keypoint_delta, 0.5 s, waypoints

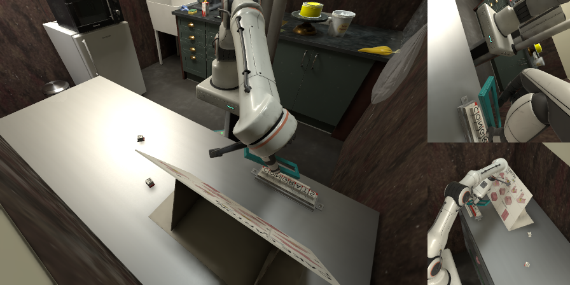R 180 461 379, 41 91 -2, 8 -1 100, 30, tips 19 31 176, 22 100 178, 9 64 89, -15 61 79, -31 59 72. Base. Camera 585, 0 72 69, 100 -1 0

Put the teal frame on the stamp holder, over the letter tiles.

R525564524539446437566446396t501508499i501492499m500500500r500500500l501500500 B500500500
